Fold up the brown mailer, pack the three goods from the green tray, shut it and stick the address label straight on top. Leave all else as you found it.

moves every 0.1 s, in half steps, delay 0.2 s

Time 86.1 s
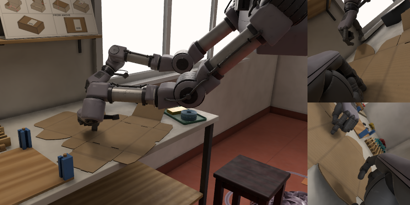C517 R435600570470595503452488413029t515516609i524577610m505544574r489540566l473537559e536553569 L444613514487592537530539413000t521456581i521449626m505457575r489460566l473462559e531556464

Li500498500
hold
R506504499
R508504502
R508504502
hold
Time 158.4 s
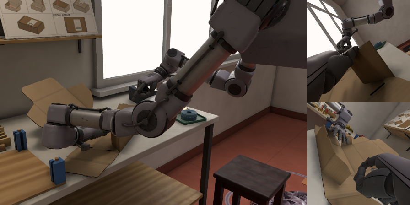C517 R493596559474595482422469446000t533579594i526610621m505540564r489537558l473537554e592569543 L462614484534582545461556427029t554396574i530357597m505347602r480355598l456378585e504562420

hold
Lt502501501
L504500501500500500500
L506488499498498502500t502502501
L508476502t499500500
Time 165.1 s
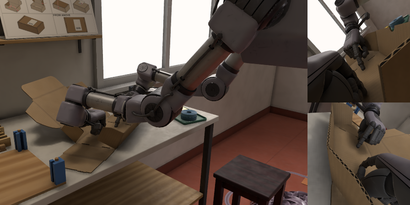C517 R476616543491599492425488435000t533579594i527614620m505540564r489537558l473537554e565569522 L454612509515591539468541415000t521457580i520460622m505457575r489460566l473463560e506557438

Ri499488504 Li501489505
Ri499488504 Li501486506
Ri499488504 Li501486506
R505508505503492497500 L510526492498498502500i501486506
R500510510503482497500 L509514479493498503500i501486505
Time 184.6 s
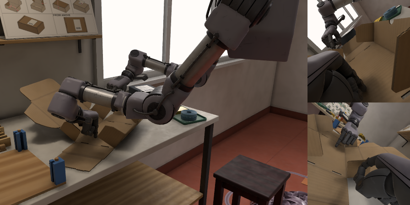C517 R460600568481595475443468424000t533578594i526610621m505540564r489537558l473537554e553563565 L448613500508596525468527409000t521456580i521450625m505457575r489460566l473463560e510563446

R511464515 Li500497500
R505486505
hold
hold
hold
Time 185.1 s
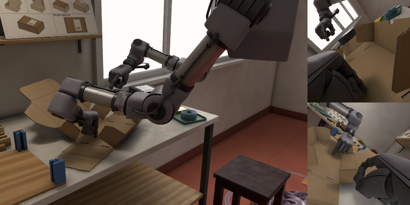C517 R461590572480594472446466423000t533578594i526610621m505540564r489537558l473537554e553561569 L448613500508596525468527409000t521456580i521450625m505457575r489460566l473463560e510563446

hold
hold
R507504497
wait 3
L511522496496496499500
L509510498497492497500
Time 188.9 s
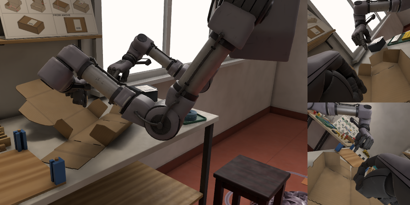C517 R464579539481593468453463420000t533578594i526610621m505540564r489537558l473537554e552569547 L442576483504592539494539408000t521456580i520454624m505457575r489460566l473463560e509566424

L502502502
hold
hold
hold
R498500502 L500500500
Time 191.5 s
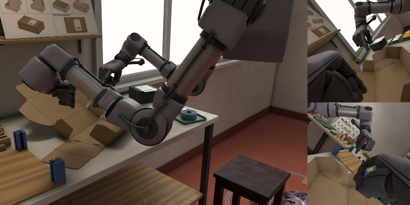C517 R458577532482593468453463420000t535579594i527612620m505539566r489537559l473537554e545569540 L435575477505592540494540408000t521456580i520454624m505457575r489460566l473463560e502566418

Rt510519482i502517486m500607515r491603530l485575535
Rr492591498l484580510
Rt500505494i500504496r495547481
Rt502498501i499496504m500503497r499510492
Rt501488508i497471521m500469515r501487508l500499500
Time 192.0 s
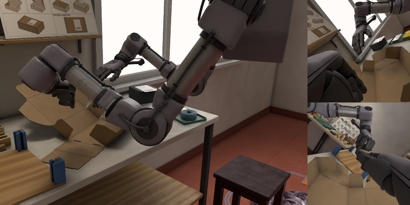C517 R458577532482593468454463420026t557603575i530641600m505646609r481637606l458614593e545569540 L435575477505592540494540408000t521456580i520454624m505457575r489460566l473463560e502566418

Rt494475513i493439529m500424510r505446516l505476512
Rt482463510i492419517m500407472r508412489l514436503
Rt469456500i494441504m500435455r506424456l514429474
Rt472466493i497470497m500475462r503460452l509452459
Rt483482494r500491474
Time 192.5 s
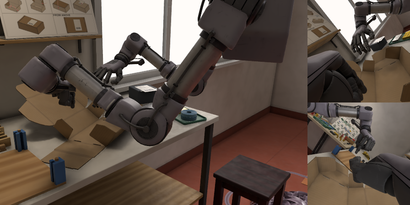C517 R458577532482593468453463420000t545572588i522569629m505554603r488560609l468567602e545569540 L435575477505592540494540408000t521456580i520454624m505457575r489460566l473463560e502566418

Rt494494496m500498493
Rt497497498i499494498m500500496r500500495l500500495
Rr500501495l500501496 Lt502496501i501491503m500500502
Lt516484507i503464505m500497520r500501510l500500502
Rl500500499 Lt528470508i506434495m500462548r500488538l500498518
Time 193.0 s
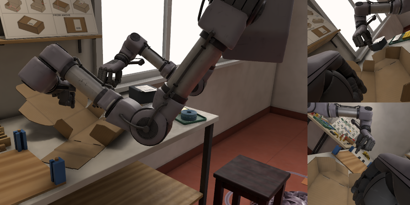C517 R458577532482593468453463420000t522545581i521548625m505543575r489540567l473537561e545569540 L435575477505592540494540408000t521455581i521452625m505457575r489460566l473463560e502566418

Lt530460501i508421475m500408536r496443552l494469542
Lt520459489i506441471m500401506r492402523l485426530
Lt506470486m500435482r492416496l483421504
Lt498483489r496457482l489449483
Lt495493495i501495494m500491492
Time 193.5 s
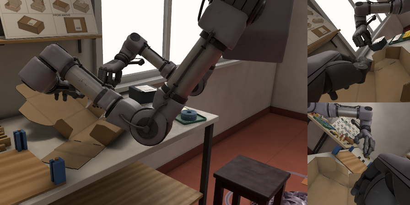C517 R458577532482593468453463420000t521544581i520548625m505543575r489540566l473538560e545569540 L435575477505592540494540408028t560403579i529364606m505356611r482371611l460396600e502566418

Lt497497498i501494493m500494494r499492492l499495494
R500504500 L500512508498498489500
R500508498 L497526522497494477500
R500510498 L496534530499492469500
R500510498 L496534530499492469500i500500499
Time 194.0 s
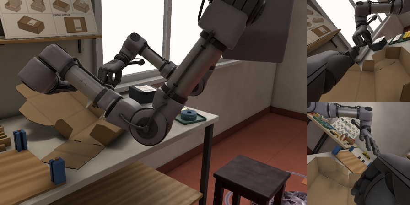C517 R458578532482593468453463420000t521544581i520548625m505543575r489540566l473538560e546569540 L435577478509592539497539408028t555396574i530359600m505347602r480356598l456378585e501566420

R498512498498498502500 L494534529497492469500
R498510498 L494534529497492469500i500500499
R500510500 L491532531497492469500i501496495
R500512498 L489532530497492469500
R500512498 L489530530496492471500
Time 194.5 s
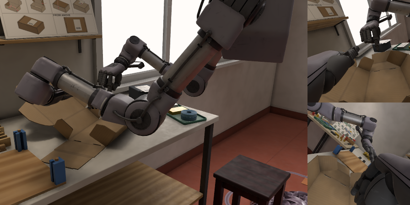C517 R458581531481592467455462420000t521544580i520548625m505543575r489540566l473538560e546570539 L434587487537585539518534408027t555396574i530361603m505347602r480355598l456378585e496561428

R500510498 L487530530497490469500
R500510498 L485530530497490469500
R499512496498498502500 L485532532497492469500
R494536489498496502500 L489520520498494481500
R488568479498492502500 L496508507
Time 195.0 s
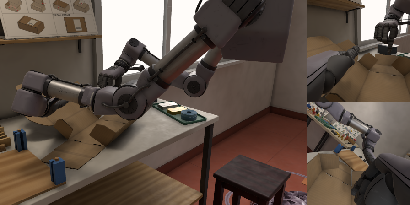C517 R458584530481592466455462420000t521544580i520548625m505543575r489540566l473538560e547570539 L432594495556572540533525409028t555396574i530360601m505347602r480355598l456378585e485550435

R486588470496490501500
R482588469495490503500 L500502498500500500500
R488570481498492502500
R493544492
R500530500
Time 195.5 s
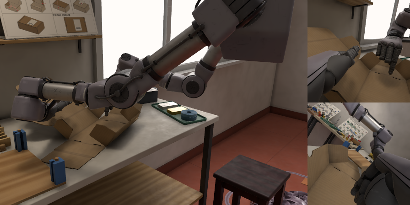C517 R455604524483591461462458418000t521544580i520548625m505543575r489540566l473538560e543569534 L431596497560569541536523409028t555396574i530360601m505347602r480355598l456378585e484548436

R502528500
R502520500
hold
hold
hold
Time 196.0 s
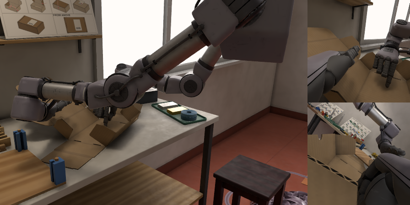C517 R455611524483591461463458417000t521544580i520548625m505543575r489540566l473538560e543569534 L431596497560569541536523409028t555396574i530360601m505347602r480355598l456378585e484548436

hold
hold
R500500502
L502500500
hold
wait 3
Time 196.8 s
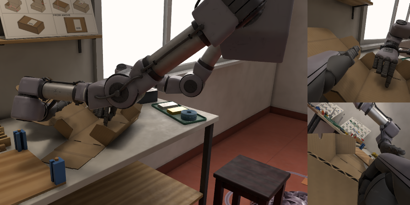C517 R454611524483591461463458417000t521544580i520548625m505543575r489540566l473538560e543569535 L431596497560569541536523409028t555396574i530360601m505347602r480355598l456378585e484549436

R500506500
R500512500
R500514500
R500512500
R500516500i500498499
R500522500
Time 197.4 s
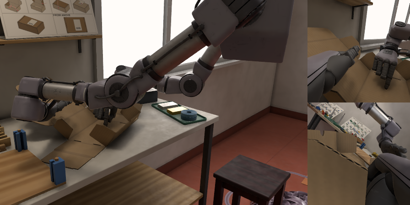C517 R454613524483591461463458417000t521544580i520548625m505543575r489540566l473538560e542569535 L431596497560569541536523409028t555396574i530360601m505347602r480355598l456378585e484549436

R500524498502500500500 L498498500
R500526498i500498500
Ri500496499
Ri500498499
hold
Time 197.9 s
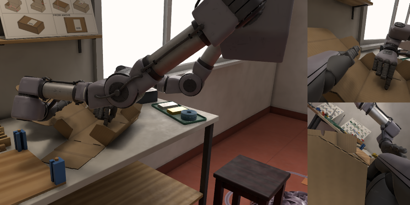C517 R454613524483590460463457418000t521544580i521549625m505543575r489540566l473538560e542568535 L431596497560569541536523409028t555396574i530360601m505347602r480355598l456378585e484548436

Ri500497499
R503526497i500499500
R509526498i500498499
R513526497i500496498
Ri500496499
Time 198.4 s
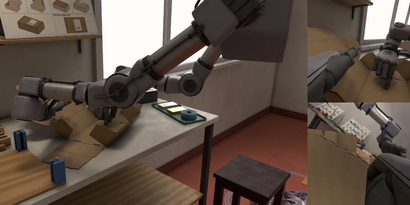C517 R455613525483590460463457418000t521544580i521550625m505543575r489540566l473538560e543569535 L431596497560569541536523409028t555396574i530360601m505347602r480355598l456378585e484549436

R513526495i500496498
L504502499
hold
Ri500496499
hold
R513528497
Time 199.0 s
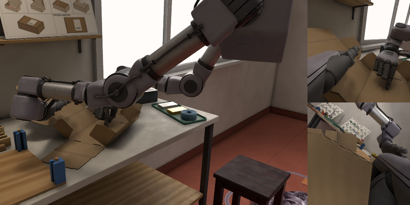C517 R455613524482590460463456418000t521544580i520548625m505543575r489540566l473538560e543569535 L431596497560569541536523409028t555396574i530360601m505347602r480355598l456378585e484549436

R511530496
R510532494i499493498
hold
hold
Ri499493497
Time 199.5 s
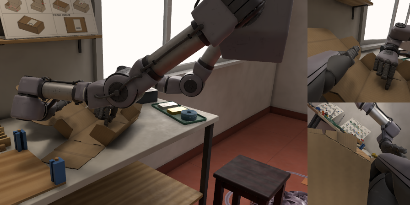C517 R455613525482590460464456418000t521544580i521550625m505543575r489540566l473538560e543569535 L431596497560569541536523409028t555396574i530360601m505347602r480355598l456378585e484549436

hold
Ri499493497
hold
R511532498 L509506496
L523518491498500498500
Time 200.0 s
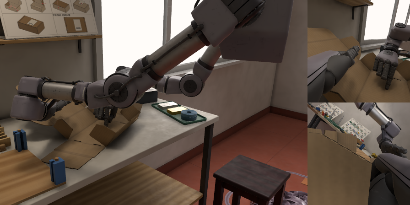C517 R454613524482590460464456418000t521544580i520547624m505543575r489540566l473538560e543569535 L431596497560569541536523409028t555396574i530360601m505347602r480355598l456378585e484549436

L536528487
L533522489505502505500
L524512491510506512500
Ri500495498 L521508490511506517500
L521508490511506517500
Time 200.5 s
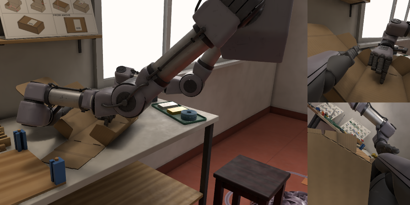C517 R454613524482590460464456418000t521544580i520547624m505543575r489540566l473538560e543569535 L437600495558570541533527409028t555396574i530360601m505347602r480355598l456378585e491556433

L523510491511508515500
L523508491511508515500l500500501
L523510489511508517500
Ri500496498 L525512489511508517500
L534518487513512517500l501502502
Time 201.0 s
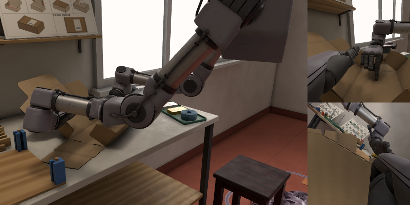C517 R454613524482590460464456418000t521544580i520547624m505543575r489540566l473538560e543569535 L441602493549574545522539411028t555396574i530360601m505347602r480355598l456377585e497562430

L543522483513516515500l501503503
L548522476509520504500l500502501
L544520475505518495500l500499499
Ri500497498 L528516484502510492500
Ri500497498 L514510493499504494500
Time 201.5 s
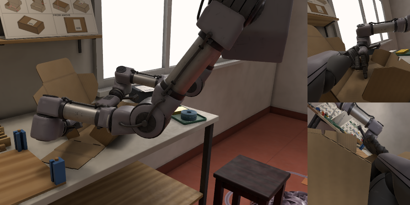C517 R454613524482590460463456418000t521544580i520547624m505543575r489540566l473538560e543569535 L450606489546576547504551414028t555396574i530360601m505347602r480355598l456379586e502566426

Ri500498499 Ll500501500
hold
Ri500499499 L506508499
Ri500500499 L504512499l500499499
L504516499l500498499
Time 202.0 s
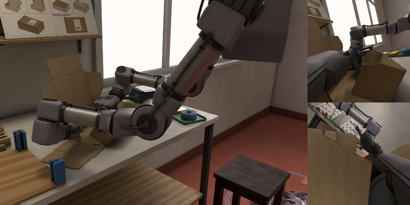C517 R454613524482590460463456418000t521544580i520547624m505543575r489540566l473538560e543569535 L452606487547575546502551414028t555396574i530360601m505347602r480355598l456378584e503566426

Ri500500499 L506518499
Ri500501500 L508520500l500501502
L508520500l501505506
Ri500502500 L508520500l501505507
Ll501505506
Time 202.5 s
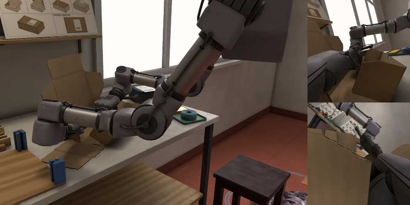C517 R454613524482590460464456418000t521544580i520548625m505543575r489540566l473538560e543569535 L451607487545576547501552415028t555396574i530360601m505347602r480355598l455375581e503566426

Ri500502500
Ri500502500 Ll501502502
Ri500503500 Ll501502502
L512518501
L520522502
Ri500503500 L530526504
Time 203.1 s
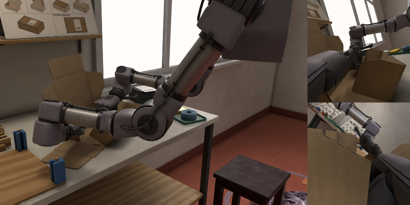C517 R455613524482590460464456418000t521544580i521549625m505543575r489540566l473538560e543569535 L451608487544577547500553415028t555396574i530360601m505347602r480355598l456379586e504567425

L532526505
Ri500504501 L526522504
L516518501
L506516499l500501501
L498516500
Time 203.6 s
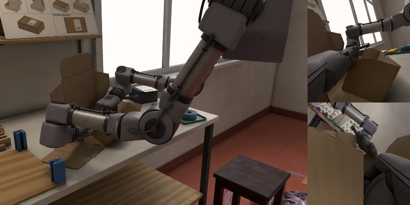C517 R455613525482590460464456418000t521544580i521550625m505543575r489540566l473538560e543569536 L456609489544576547500552415028t555396574i530360601m505347602r480355598l456379587e508569426

L494516499
L494518499l500500501
hold
hold
Ll500501501
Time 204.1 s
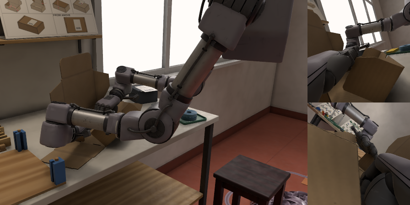C517 R455613525482590460464456418000t521544580i521550625m505543575r489540566l473538560e543569536 L455609489542577548499553415028t555396574i530360601m505347602r480355598l455377584e507568426

Ll500501502
Ll500501501
L505518497493502476500
L511514494491502467500l501503503
L514510493488500461500
L516508493485500458500
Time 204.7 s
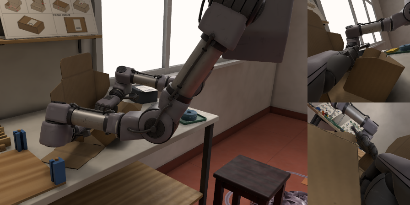C517 R455613525482590460464456418000t521544580i521550625m505543575r489540566l473538560e543569536 L456609489545576547500552415028t555396574i530360601m505347602r480355598l456378586e507568426

L513512495486502460500
Ll500500499
L505520497493502476500l500500498
L505520497l500499498
Ll500499497
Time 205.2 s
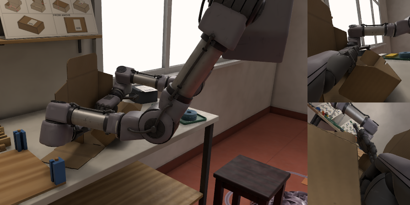C517 R455613525482590460464456418000t521544580i521550625m505543575r489540566l473538560e543569536 L458607488554572544507548412028t555396574i530360601m505347602r480355598l456379587e508569426

Ll500498496
Ll499497495
Ll499497494
Ll499497494
L500518498494502480500l499497493
L491514496497502487500l499497494
L483510494499500496500l499497493
L477508493500500500500l500502500
L479506493502500502500l501504503
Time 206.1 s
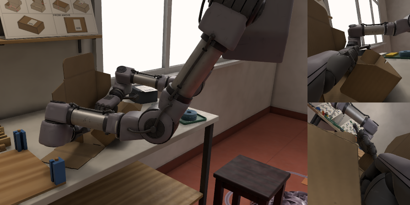C517 R455613525482590460464457418000t521544580i521550625m505543575r489540566l473538560e543569536 L456608487550574545505549413028t555396574i530360601m505347602r480355598l455373577e507568425

L479502493503500505500l501502503
L476498497501496504500l500500501
L466486507495490495500l500500502
L462478514489484485500
L468482516488486481500l500501503
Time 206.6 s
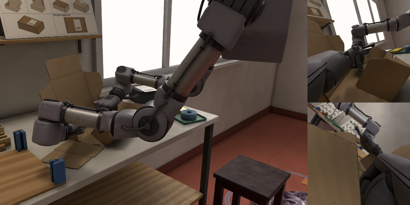C517 R455613525482590460464457418000t521544580i521550625m505543575r489540566l473538560e543569536 L447606488544577547508549413028t555396574i530360601m505347602r480355598l455376580e502566425

L477490509490490481500l500501503
L478492505489490483500l500502504
L478494505489490483500
L480494506489492483500
L478492505488492481500
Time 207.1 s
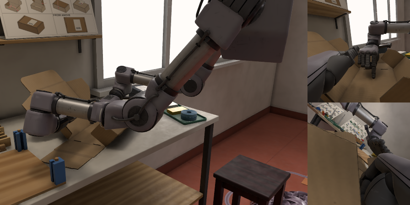C517 R455613525482590460464457418000t521544580i521550625m505543575r489540566l473538560e543569536 L440602491551574545523539411028t555396574i530360601m505347602r480355598l456378585e496561429

L478492505486492481500
Ri500502500 L483494504489494483500
L492498500494498490500
hold
hold
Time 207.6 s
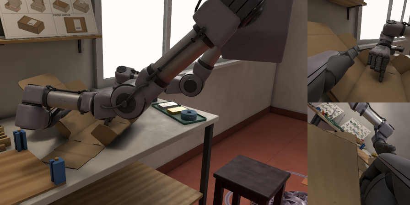C517 R455613525482590460464457418000t521544580i521550625m505543575r489540566l473538560e543569536 L435600493560569541533526409028t555396574i530360601m505347602r480355598l456378585e488554433

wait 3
L505504495
hold
Ri500502500
hold
hold
